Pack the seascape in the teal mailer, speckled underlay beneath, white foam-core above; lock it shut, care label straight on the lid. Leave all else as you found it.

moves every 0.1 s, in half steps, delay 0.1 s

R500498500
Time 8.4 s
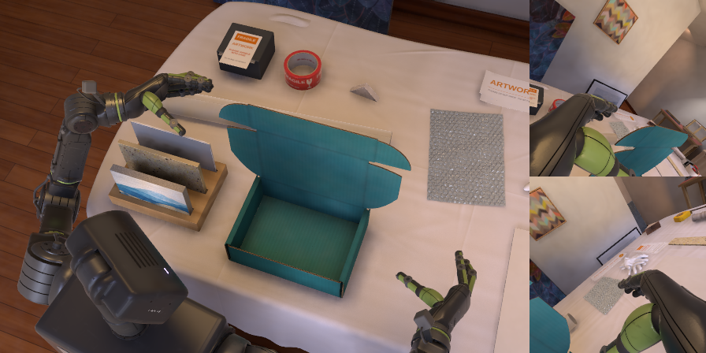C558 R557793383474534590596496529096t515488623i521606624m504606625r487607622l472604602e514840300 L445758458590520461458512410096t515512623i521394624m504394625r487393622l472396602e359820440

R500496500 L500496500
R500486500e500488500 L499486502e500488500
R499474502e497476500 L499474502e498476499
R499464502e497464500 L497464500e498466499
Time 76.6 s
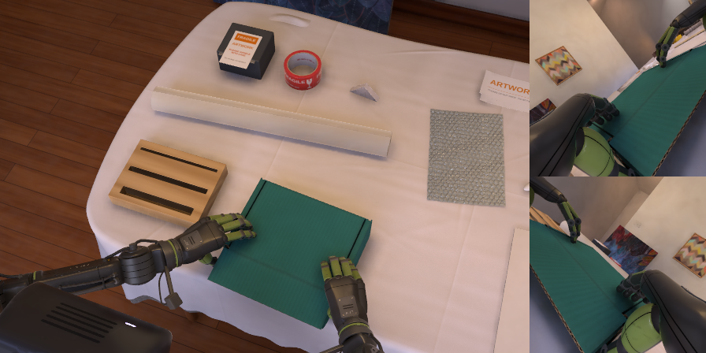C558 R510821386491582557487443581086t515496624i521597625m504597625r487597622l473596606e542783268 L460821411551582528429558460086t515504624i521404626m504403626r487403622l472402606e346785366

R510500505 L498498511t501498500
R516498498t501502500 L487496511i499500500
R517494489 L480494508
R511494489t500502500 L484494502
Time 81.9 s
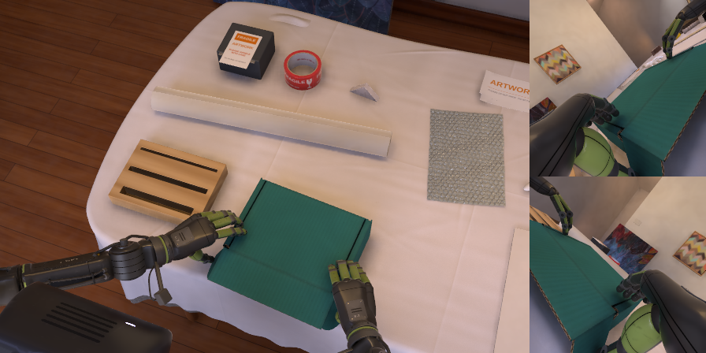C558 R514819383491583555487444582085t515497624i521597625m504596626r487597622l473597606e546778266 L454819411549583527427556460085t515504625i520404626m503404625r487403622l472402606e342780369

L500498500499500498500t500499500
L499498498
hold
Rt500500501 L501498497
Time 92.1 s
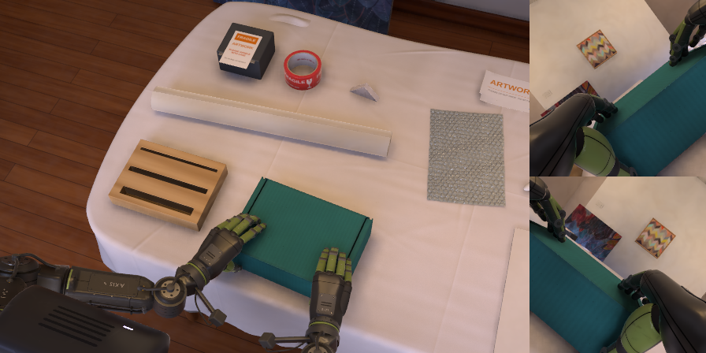C558 R508823392513575565515434574096t516489623i521603625m504604625r487600621l473594608e541786281 L466824412543575549451566443096t517509624i521397625m504396625r487398622l472401605e360783377

R501514504r500498501 L501512504t499497500
R499504498496498500500 L499500498497500503500
R497490493494498500500 L496486495495500504500
R497476486494500500500 L492472490495502504500
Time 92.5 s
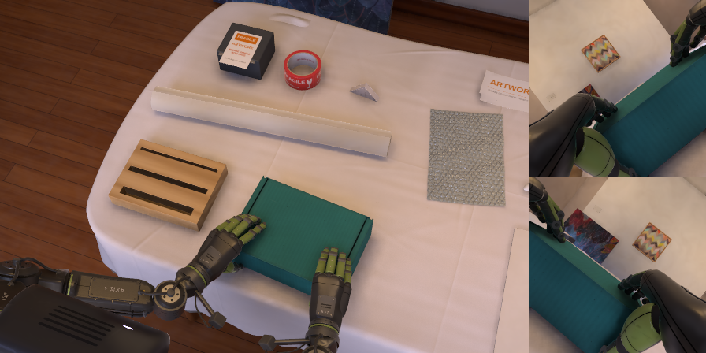C558 R508823392513574566514432572096t515490624i521603625m504604625r487600622l473594608e540787281 L467824412544574551452568444096t516507624i521396625m504395625r487398622l472402606e360784376

R495464483494500500500t500503501i500495501m500496500r501500500l499502499 L488462485495502504500t499497501
R495454483494498500500t500502500i500501500m500499500r500503500l499507497 L486456486497500503500t499502500m500502500l500497499
R499450486t500501500 L487452490497500503500
R504446488498500501500l500506497e526470501 L486446497e484470519
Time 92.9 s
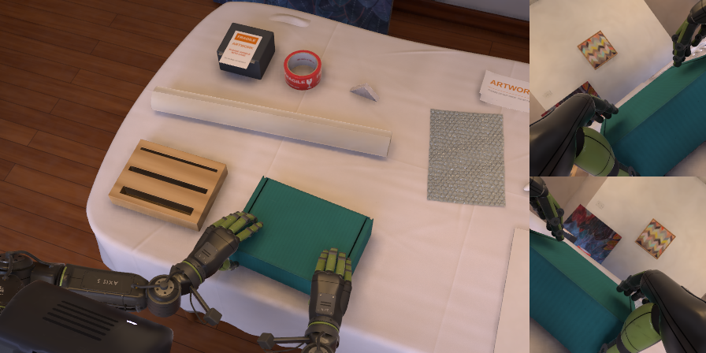C558 R507817390513577562515436576092t515493624i521599626m504600625r488599622l473594607e544783280 L465817410542577548450564442091t516505625i521398626m504398626r487398622l472401605e357781377

R509442490l500503499 L487442501e485468521
R508448493 L488448503
R506458493 L490460502
R502476495 L494476500
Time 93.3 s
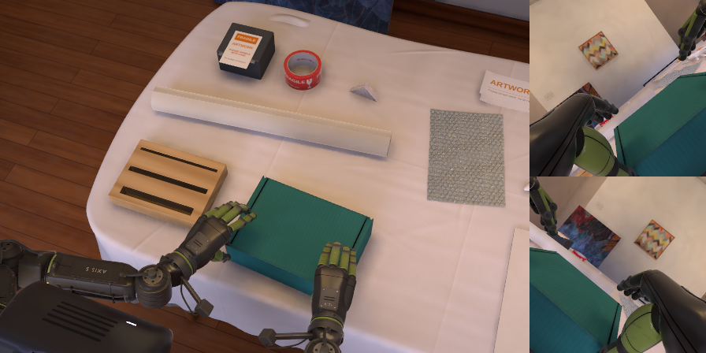C558 R509806388512578562515437576093t515493624i521601626m504601625r487601622l472600604e549777280 L462806410541578547449563441093t515507624i521398626m504399626r487398622l472401605e354775381

L497490499
hold
hold
hold
hold
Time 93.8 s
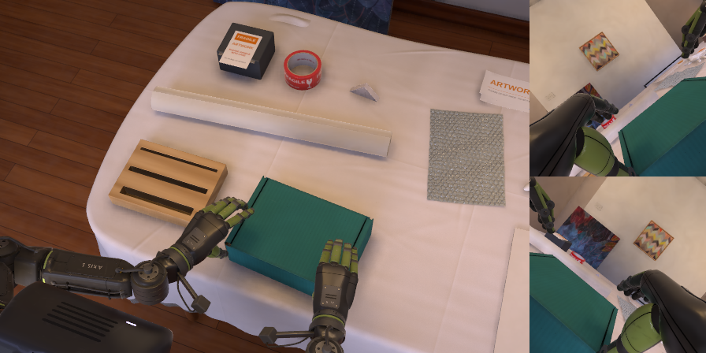C558 R509803387512578562515437576093t515493624i521601626m504601625r487601622l473599605e550776279 L461803410541578547449563441093t515507624i521398626m504399626r487398622l472401605e353774382

R501492502494494500500t500502500i500499500r500496500l500499501 L484494515502498499500t500490500i500510500m500509500r500510500l500510504
R504488505487488501500t500504501m500499500 L469490536502494499500t500488500i500511500m500511500r500512500l500511504
R505486509480482499500t500504500i500496500m500496500 L454488559502490499500i500510499m500511499r500511500l500512503
R507484512474478499500t500503501i500499500m500499500 L444486571504488499500t500491499i500509499m500511499r500512500l500511500e463468499
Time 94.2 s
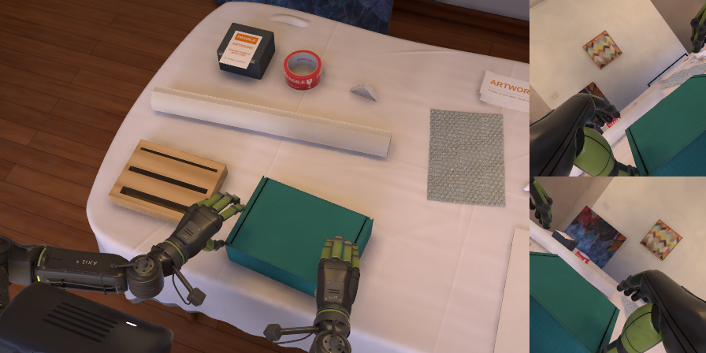C558 R510802388508582557510442581090t515495625i521600626m504601625r487598622l473598606e552773281 L457802416540577549451564440074t515497625i521409626m504408626r487408622l473413610e350772381

R510480515468472500500t500501500i500498500m500497500 L442484576504486499500t500489500i500511500m500512500r500512500e463466499
R510478515464468501500t500502500m500499500 L443484574503488497500t500488500i500512500m500512500r500512500e469470497
R511476517462468502500t500499500i500501500m500499500 L445486569503488497500t500489500i500512500m500512500r500512500l499507499e471476496
R511476517462468502500t500501500i500499500m500499500 L446484566504488499500t500490500i500511500m500510500r500505500l499504500e477478496
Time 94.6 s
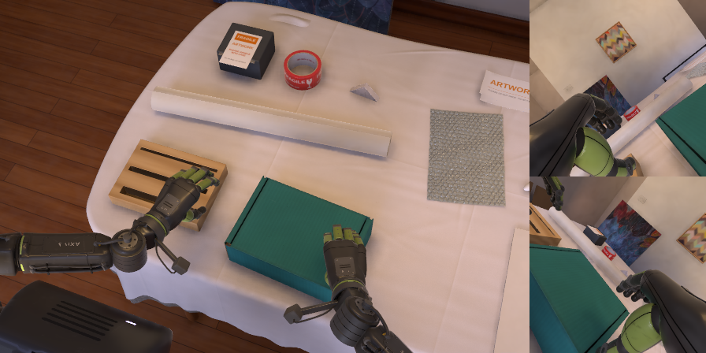C558 R512799391499593536491464593084t515498625i521597626m504598625r487597622l473598606e559759287 L445799432537575555458566437048t515485625i521422625m504422625r487422622l473422609e343766381

R509476518462468502500i500499500 L445484569504488499500t500492500i500505500m500505500r500505500l500505500e480478497
R507476519462466502500t500502500 L441482575504486499500t500497500i500504500m500503500r500503500
R507478517462466502500 L440484577504486499500t500501500i500501500m500501500
R504478516468470502500t500498499 L439482580503486497500t500499500i500503500m500502500
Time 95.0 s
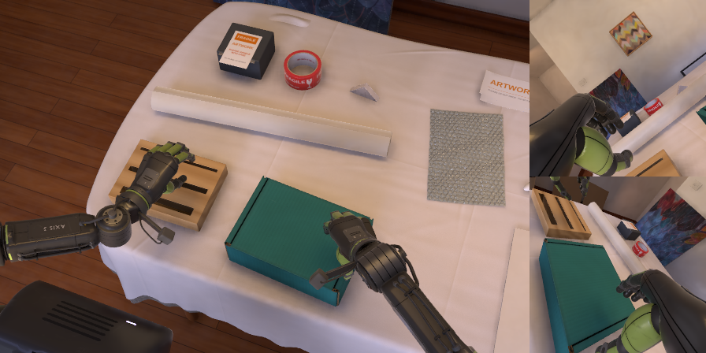C558 R514794394493600507468491594083t515499625i521597626m504597625r487597622l473598606e561746299 L432796449532574560465568435032t515477625i521430625m504430625r487429622l473428609e338761380

R502484510477478501500 L438484578504486499500i500501500m500501500
R500488506483484500500 L441482575504486499500t500496500i500501500
R501492502489490500500t500499500 L450484565504488499500t500499500i500499500e500490506
L463486549504492499500e503492507
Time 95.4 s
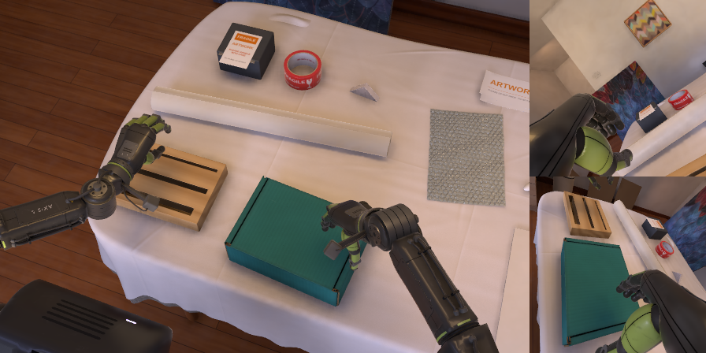C558 R515791396493599489453506588085t515497624i521597626m504597625r487597622l473598606e559743309 L420793466527572564472570434029t515475625i521431625m504431625r487430622l473428609e336759380

L477492528502494499500e504496505
L489494511
hold
hold
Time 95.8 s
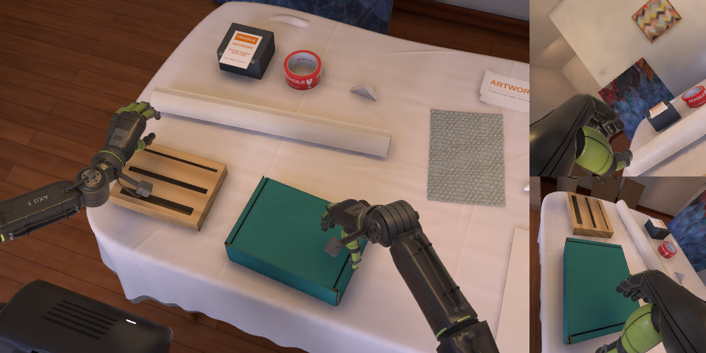C558 R515791396493599488453507588085t515497624i521597626m504597625r487597622l473598606e559743310 L415792472525571566475570433030t515476625i521431625m504431625r487430622l473428609e336757381

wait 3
L501498497
L503498497
hold
hold
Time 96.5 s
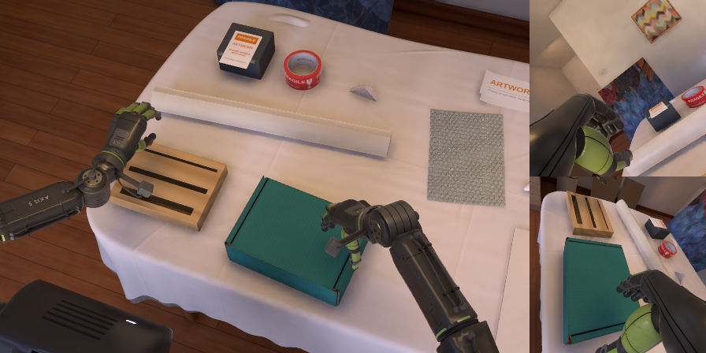C558 R515791396493599488453507588085t515497624i521597626m504597625r487597622l473598606e559743310 L416792471525571566475570433030t515476625i521431625m504431625r487430622l473428609e336757381

hold
B502500500
B508498500
B518496500
B528494500
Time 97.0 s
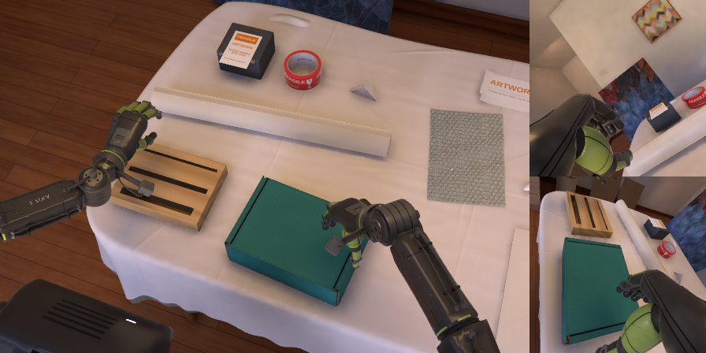C558 R515791397493599488453507588085t515497624i521597626m504597625r487597622l473598606e559743311 L416791473525571566475571434030t515476625i521431625m504431625r487430622l473428609e337757382

B537493500
L504502505 B544491500
B549490500
B552489500
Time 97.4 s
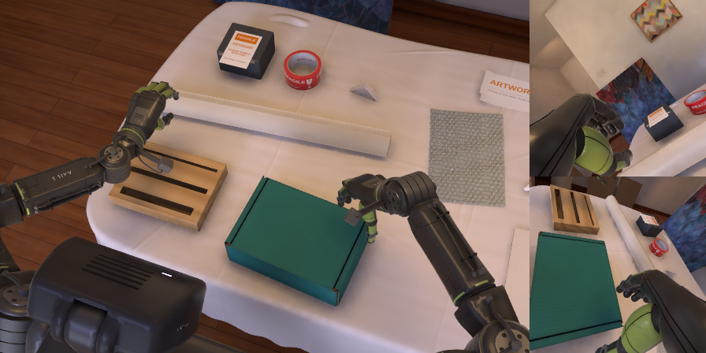C558 R525791412493599488453507588085t515497624i521597626m504597625r487597622l473598606e568743324 L426792488525571566475570433030t515476625i521431625m504431625r487430622l473428609e346757395

B553489500
B552489500
B550490500
B546491500
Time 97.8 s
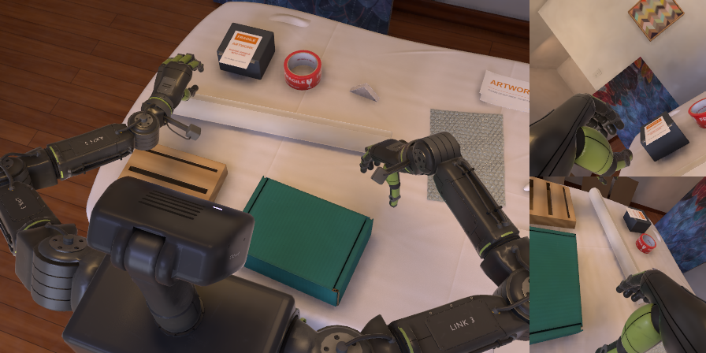C558 R538792432493599488453507588085t515497624i521597626m504597625r487597622l473598606e580743344 L439792507525571566475570433030t515476625i521431625m504431625r487430622l473428609e358757414

B540492500
B532493500
B523495500
B513497500
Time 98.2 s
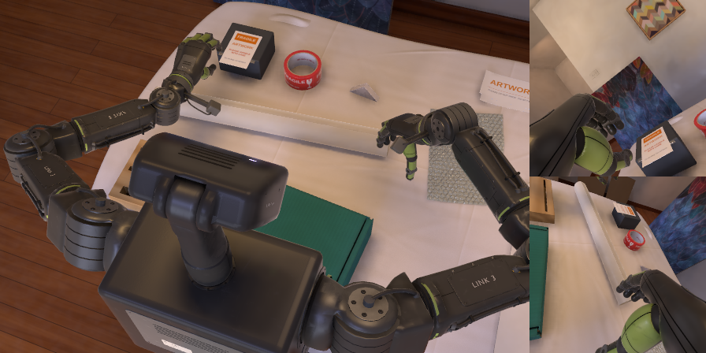C558 R547792446493599488453507588085t515497624i521597626m504597625r487597622l473598606e590743359 L448792522525571566475570433030t515476625i521431625m504431625r487430622l473428609e368757429

L496494495502500499500
L496496495
hold
hold
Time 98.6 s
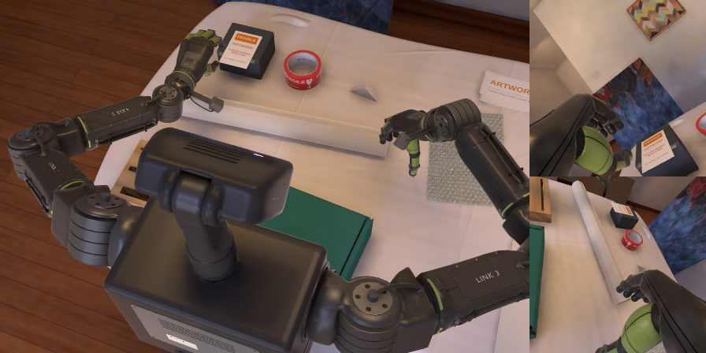C558 R548791447493599488453507588085t515497624i521597626m504597625r487597622l473598606e592743361 L449791522525571566475571434030t515476625i521431625m504431625r487430622l473428609e369757432

hold
hold
hold
hold
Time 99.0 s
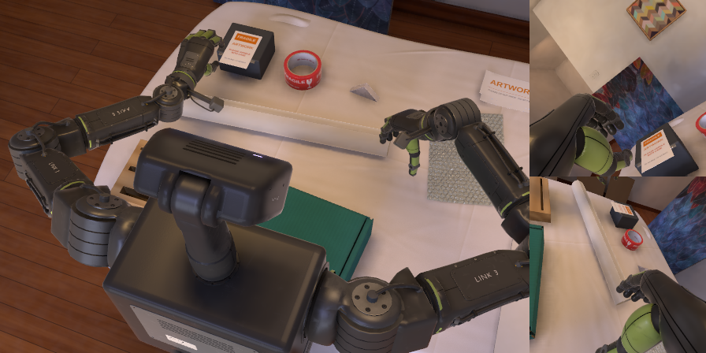C558 R548792448493599488453507588085t515497624i521597626m504597625r487597622l473598606e592743362 L449792523525571566475571434030t515476625i521431625m504431625r487430622l473428609e370758432

hold
hold
L503516503
L505536507
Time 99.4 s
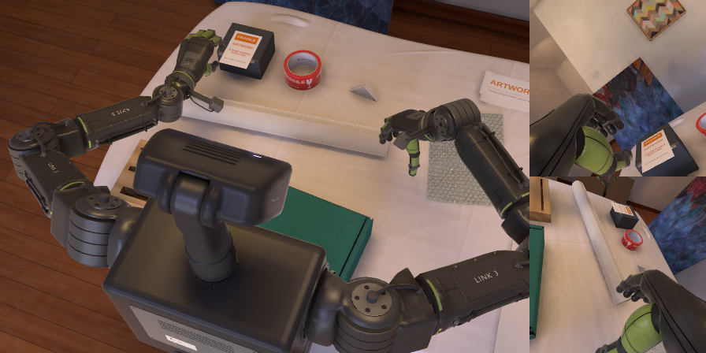C558 R548791447493599488453507588085t515497624i521597626m504597625r487597622l473598606e592743362 L449792523525571566475571434030t515476625i521431625m504431625r487430622l473428609e370758432

L508556510
L510568513
L510568513e537542503
L507560512e535534501
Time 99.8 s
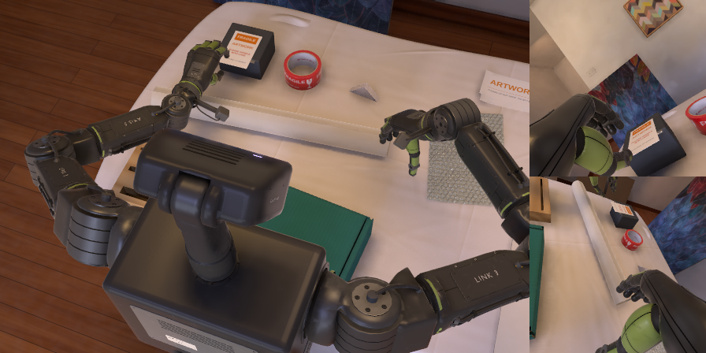C558 R548791447493599488453507588085t515497624i521597626m504597625r487597622l473598606e592743362 L451805526525571566475571434030t515476625i521431625m504431625r487430622l473428609e375765432

L504546511
L504534509
L501516504
hold
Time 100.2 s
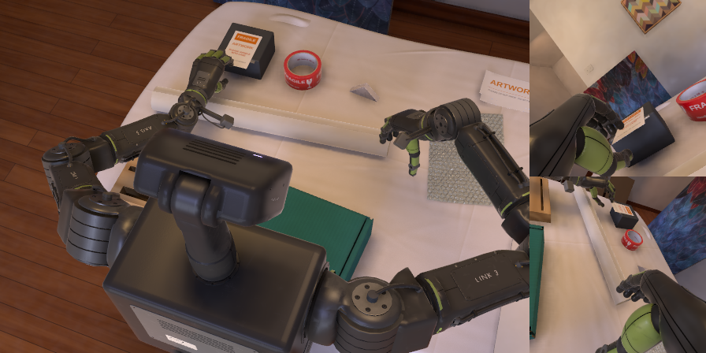C558 R548791447493599488453507588085t515497624i521597626m504597625r487597622l473598606e592743362 L452815528525571566475571434030t515476625i521431625m504431625r487430622l473428609e381771432

hold
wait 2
L498496501
hold
hold
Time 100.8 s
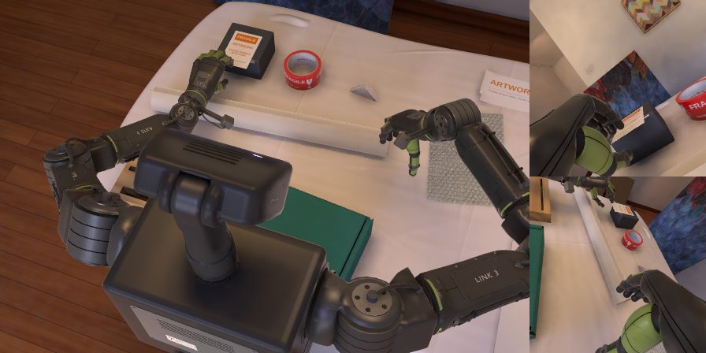C558 R548791447493599488453507588085t515497624i521597626m504597625r487597622l473598606e592743362 L452815529525571566475571434030t515476625i521431625m504431625r487430622l473428609e382772432

hold
L504502511t500495500i500505500m500505500r500505500l500505500
L510506526
L515504533t500495500i500505500m500505500r500506500l500505500
L513500534t500495500i500505500m500505500r500506500l500505500
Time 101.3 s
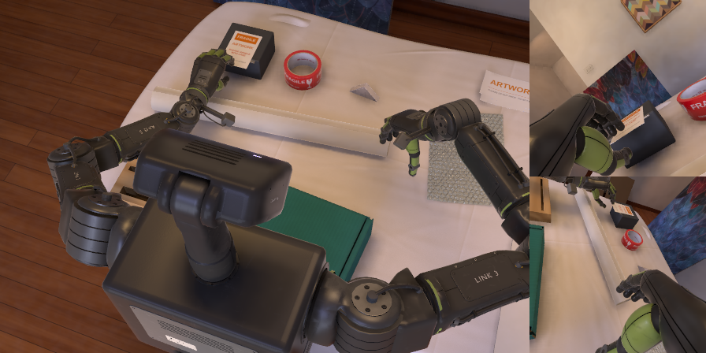C558 R548791447493599488453507588085t515497624i521597626m504597625r487597622l473598606e592743362 L453816532525571566475571434023t515472625i521434625m504435625r487434622l472432609e385773433

L512498530t500496500i500505500m500505500r500506500l500505500
L509496524t500495500i500506500m500505500r500506500l500505500
L505496513t500495500i500506500m500505500r500506500l500505500
Lt499495500i500506500m500505500r500506500l500505500
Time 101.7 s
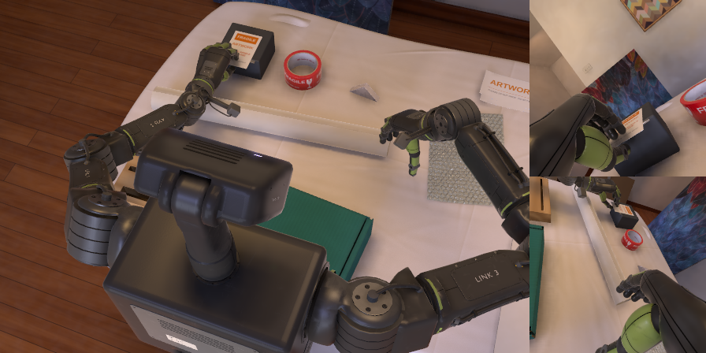C558 R548791447493599488453507588085t515497624i521597626m504597625r487597622l473598606e592743362 L455816539525571566475571434012t516467625i521440626m504440625r487441622l472437609e392774436

Lt499495500i500506500m500505500r500506500l500505500
Lt500494500i500502500m500500499r500505500l500505500
Lt500495498i500503498m500502498r500504500l500506500
Lt501491496i500505497m500503498r500502499
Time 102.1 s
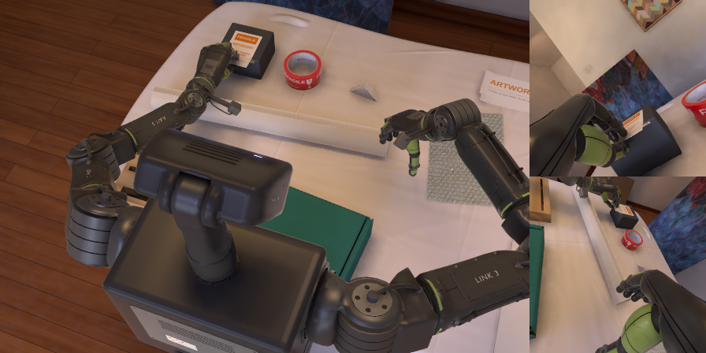C558 R548791447493599488453507588085t515497624i521597626m504597625r487597622l473598606e592743362 L456816539525570566475571434006t515465626i521444626m504443626r487447622l472444609e392774436

L499496498i500505498r501503498
L498484494
L496468491i499505499e480478508
L497454488t500495499i499506498m500503499e473470508
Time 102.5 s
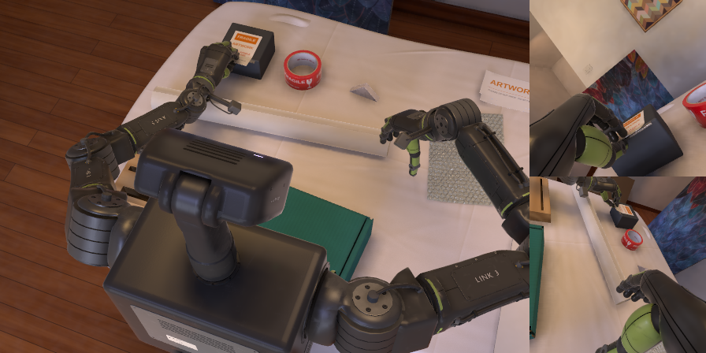C558 R548792448493599488453507588085t515497624i521597626m504597625r487597622l473598606e592743362 L456815539525570566475571434000t515460623i521445625m504445625r488448622l472448609e392773436

L495444487t500494499i499506498e471466509
L495432487
L497418482t501492497i500506497l500501500
L513418467t501491497i500508497m501503499
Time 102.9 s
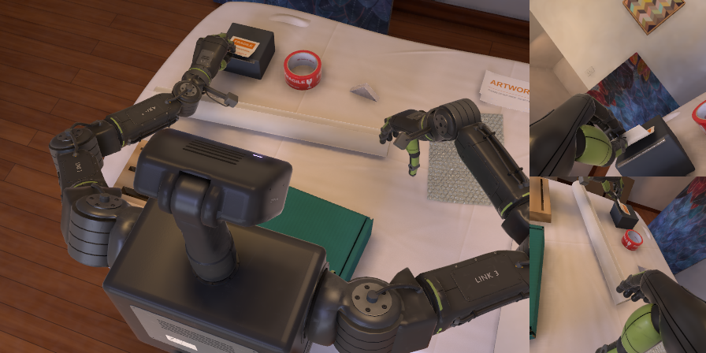C558 R548791447493599488453507588085t515497624i521597626m504597625r487597622l473598606e592743362 L455804537525571566475571434000t515459623i520447625m504446625r488450621l472448609e385766437

L532428449502502499500m501504499
L550454435506504498500e492488501
L562480427506504498500m500504498e507506502
L571494423506504498500t501490497i499508497e520520503
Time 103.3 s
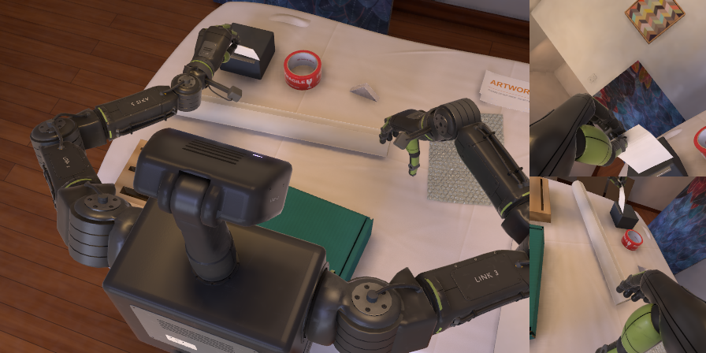C558 R548791447493599488453507588085t515497624i521597626m504597625r487597622l473598606e592743362 L461790527526569567475572435000t515458623i521448625m504446625r488450621l472449609e379759438

L572500425506504498500e529528502
L570500426506504498500e533530502
L569498424506504498500e537530503
L571500423506504498500e544532502
